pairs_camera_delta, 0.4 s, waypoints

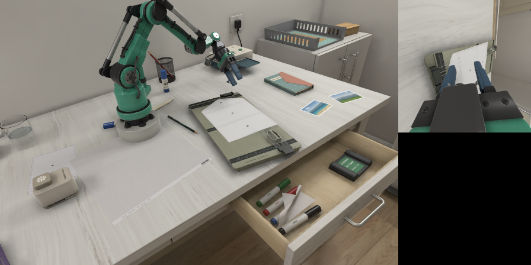R 136 -195 928, 45 88 -15, 28 -30 -91, 36. Camera 1230, -9 -81 -58

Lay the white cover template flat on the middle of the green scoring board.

position x=-10 y=-41 z=-18 rotation rx=+0.0 ry=-0.1 rz=+0.0 grip=+4
